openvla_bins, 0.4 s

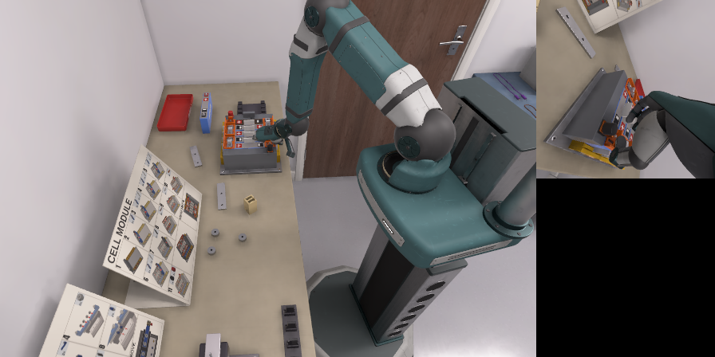R 6 -138 1226, 15 17 97, -97 -17 18, 17, tips 17 24 107, 17 69 107, 6 44 75. Base. Camera 936, -1 -67 -74

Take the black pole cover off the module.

128 131 131 130 127 129 46 128 128 128 128 128 128 128 128 128 128 128 128
